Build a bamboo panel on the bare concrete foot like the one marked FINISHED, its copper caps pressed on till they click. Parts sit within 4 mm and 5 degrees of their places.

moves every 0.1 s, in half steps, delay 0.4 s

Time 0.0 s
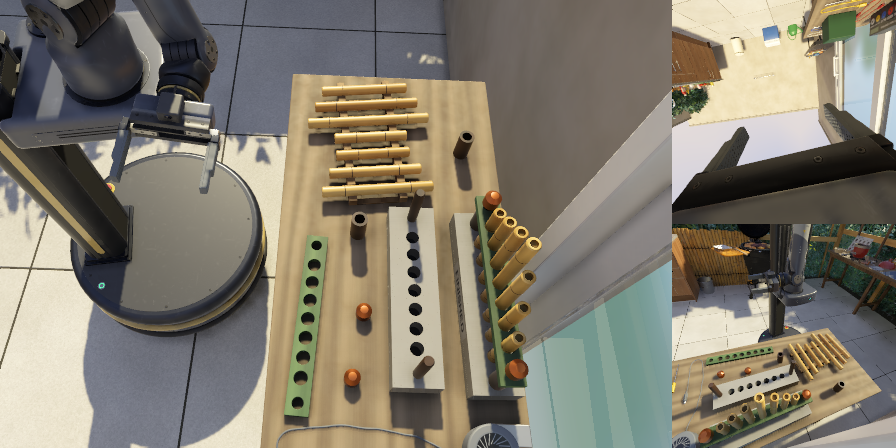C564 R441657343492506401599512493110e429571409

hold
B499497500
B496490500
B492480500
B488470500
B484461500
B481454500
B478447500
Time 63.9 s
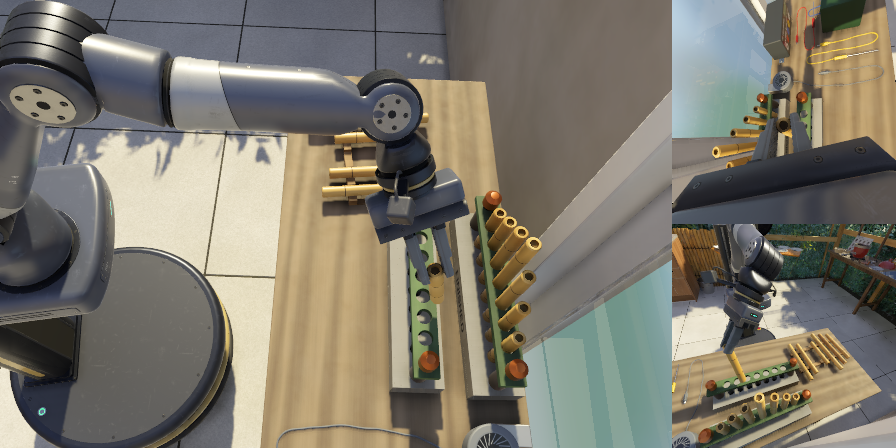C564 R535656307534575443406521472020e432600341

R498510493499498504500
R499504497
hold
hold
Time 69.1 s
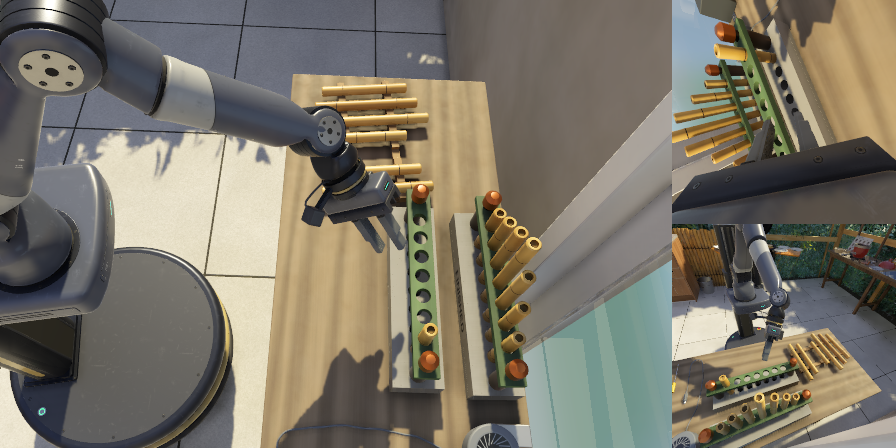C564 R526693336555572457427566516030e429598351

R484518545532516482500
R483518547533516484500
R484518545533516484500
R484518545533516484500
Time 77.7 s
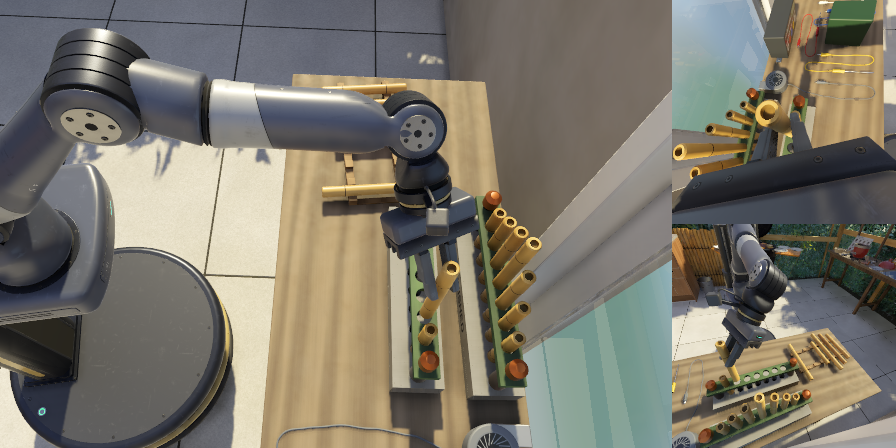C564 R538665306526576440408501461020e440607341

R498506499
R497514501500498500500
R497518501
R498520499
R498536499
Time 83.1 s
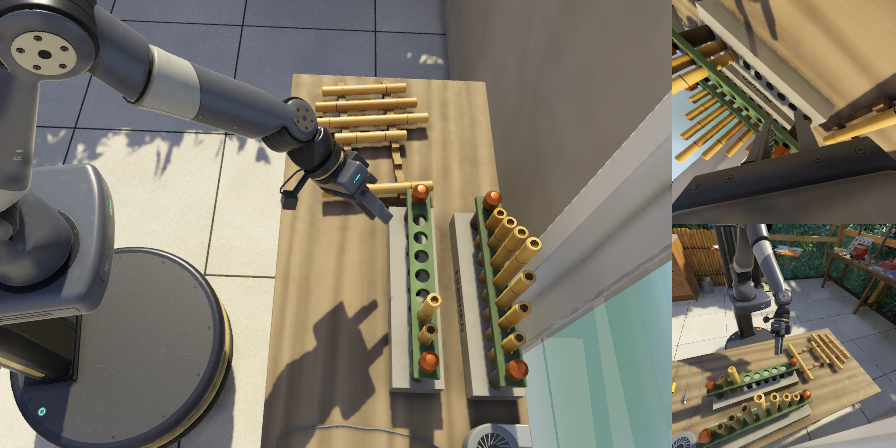C564 R523697352567569472454568557030e427596354

R487518531531512490500
R487518529531510492500
R488518528530512494500
R490516528528512493500
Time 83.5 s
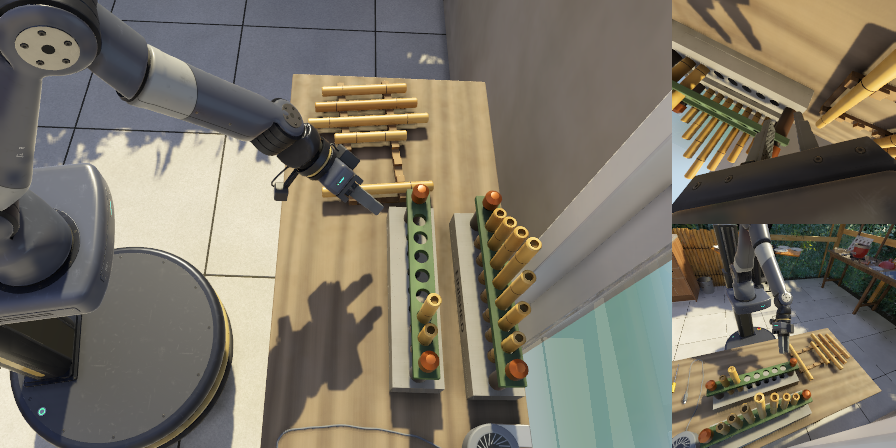C564 R520701360571568481467555577030e427597356

R490516526528510493500
R489516526529510496500
R489518526529510498500
R488518528527510497500
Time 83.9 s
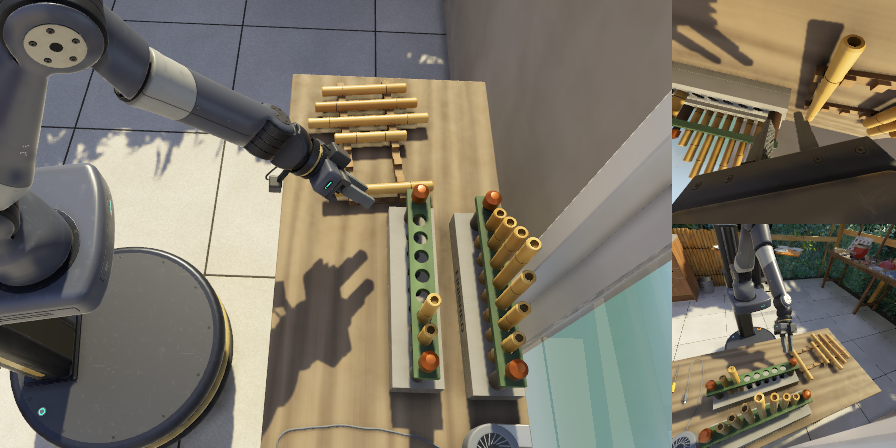C564 R518705367574567490477539589030e427598358

R489518526527510497500
R490514522526508499500
R491514520523506500500
R493510514517506500500
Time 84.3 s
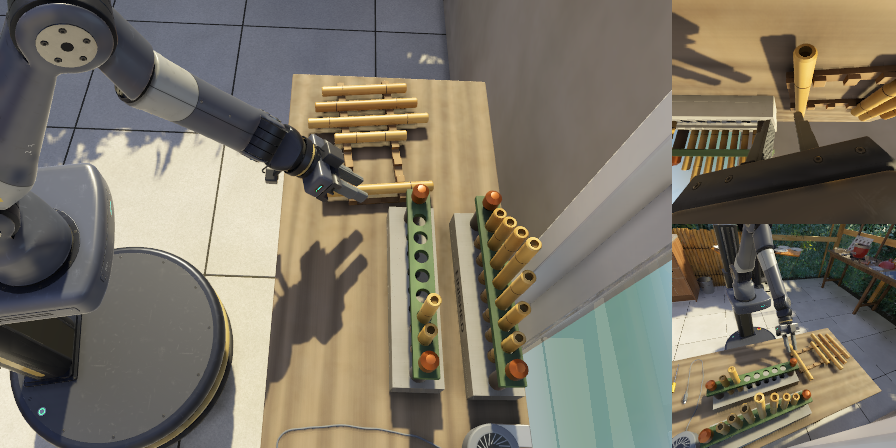C564 R516709373575566498485520597030e429599360

R497506509511504500500
hold
hold
R498498499
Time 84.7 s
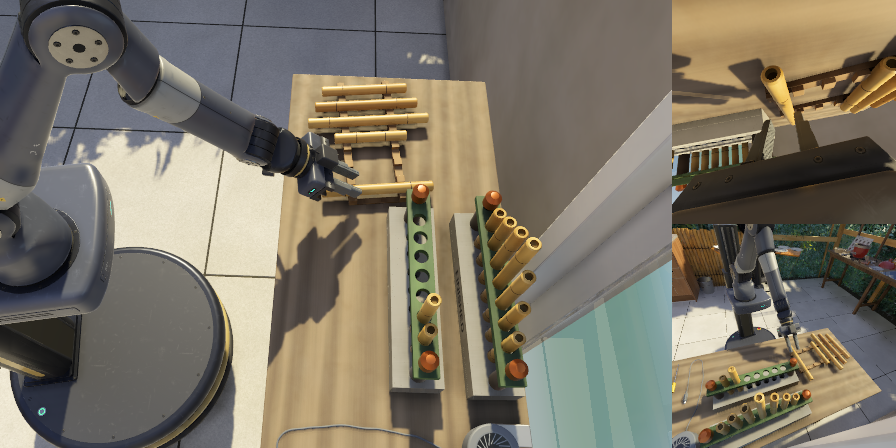C564 R514713378576565505490503599030e430601361

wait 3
R515514499
R533528501
R538532501
R533528501501500498500
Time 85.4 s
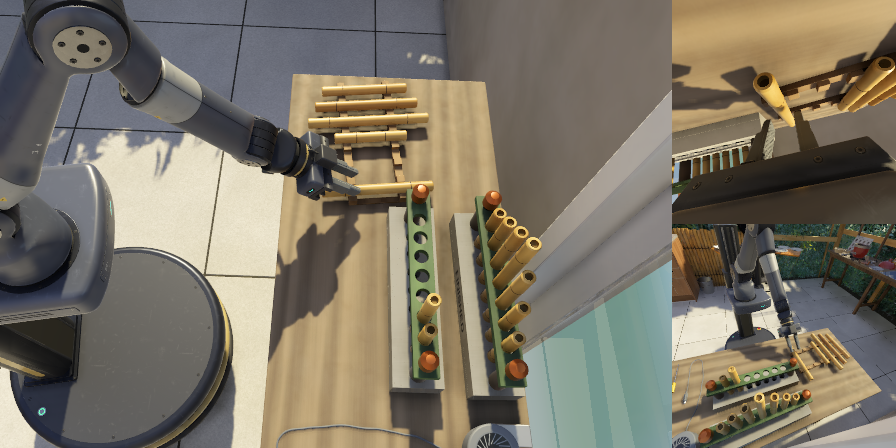C564 R514714379576565506492500600030e431602362

R523520500
R515512499
hold
hold
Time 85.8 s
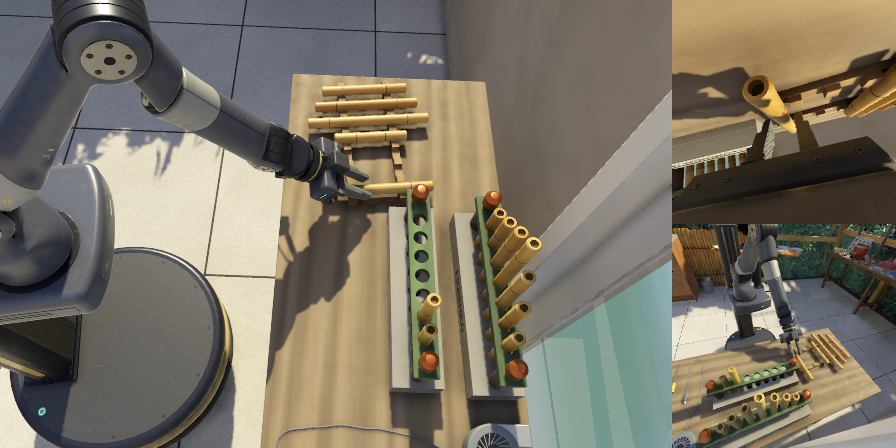C564 R520719379576565506492500600030e436607362

R498498499500500500469
hold
hold
hold
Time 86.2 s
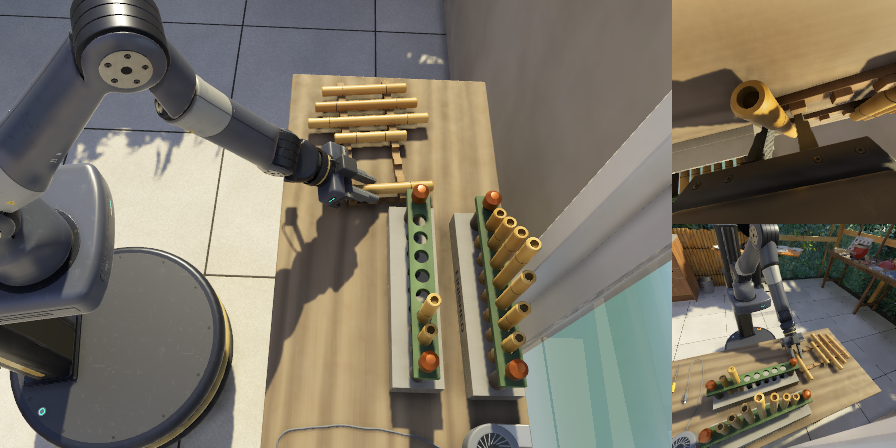C564 R523722379576564507492500600030e439611363

hold
hold
R499468496
R500440494498500499500
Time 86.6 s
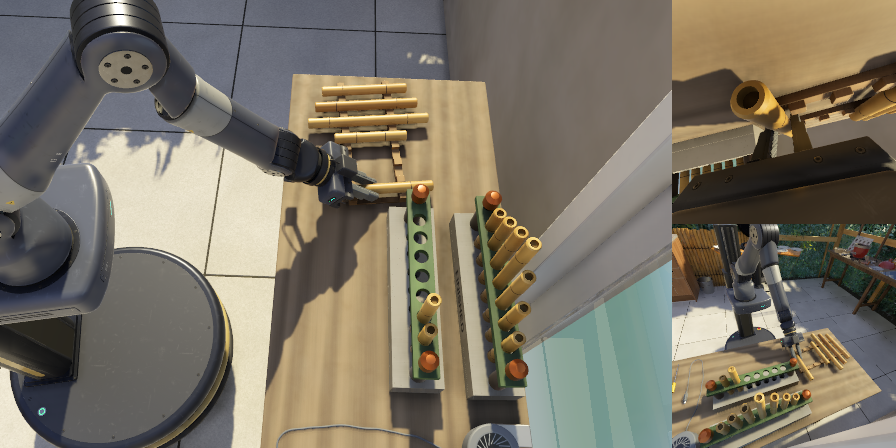C564 R523722379576564506492500600021e439611363

R501434492494498500500
R502442490489496500500
R502450488487496500500
R501454485485496499500
R501460485485496501500
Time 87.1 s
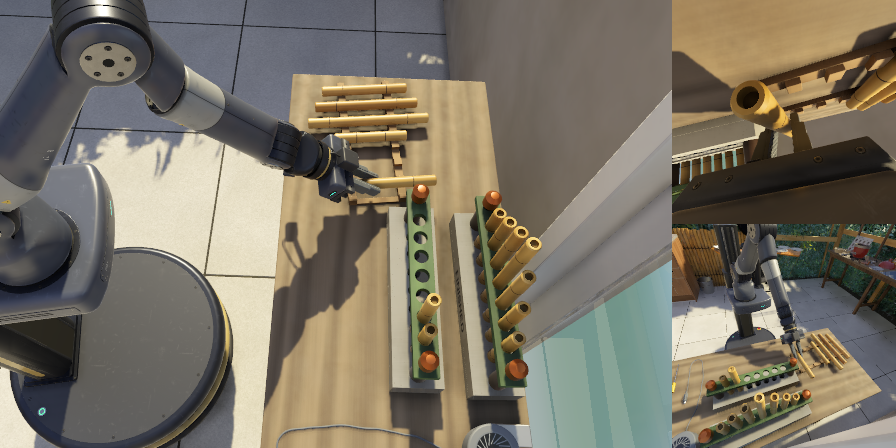C564 R523714379577564506491501600020e436607362

R504462484485496501500
R504462484485494501500
R502462482484494503500
R503458480482494502500
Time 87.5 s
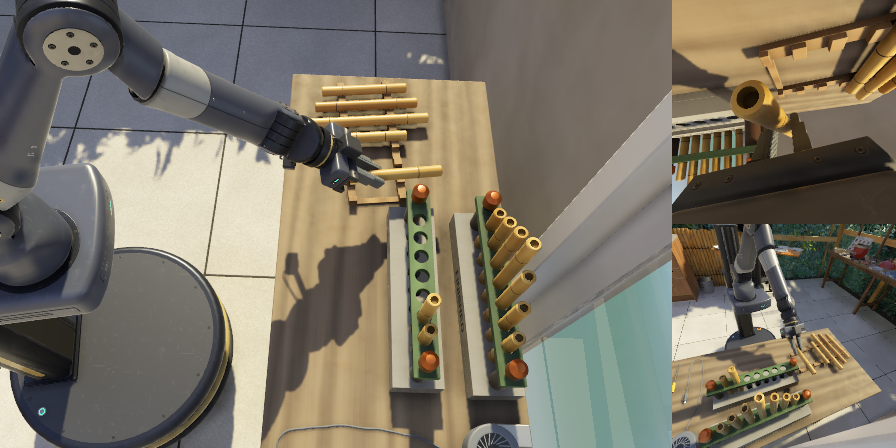C564 R524704376576565502488511599020e430600360

R505458481480494501500
R506456479478492503500
R504454476477492505500
R503448474475490506500
